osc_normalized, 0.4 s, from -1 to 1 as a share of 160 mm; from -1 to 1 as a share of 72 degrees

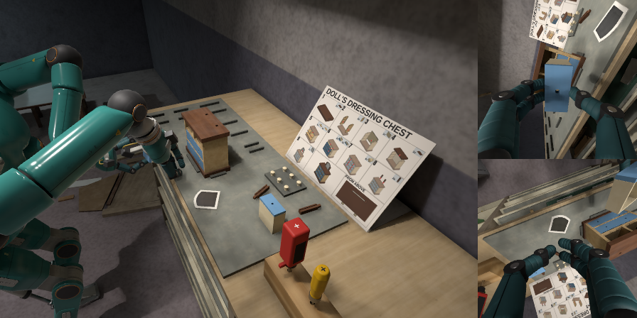R 518 -363 213, 37 21 -91, 20 93 30, 3, tips 0 -11 145, 12 9 146, -12 9 146. L 469 -151 140, 98 3 -21, -20 -26 -95, 32, tips 0 25 145, 12 -24 146, -12 -24 146. Base. Camera 394 -967 689, 36 72 -60, 89 -45 0

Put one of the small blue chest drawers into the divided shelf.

[0.000, 0.000, 0.000, 0.000, 0.000, 0.000, 0.96, 0.000, 0.000, 0.000, 0.000, 0.000, 0.000, 0.000, 0.000, 0.000, 0.390, -0.003, -0.002, 0.172, -0.136, -0.038, 0.72, 0.000, 0.000, 0.000, 0.000, 0.000, 0.000, 0.000, 0.000, 0.000, 0.000, 0.000, 0.000]
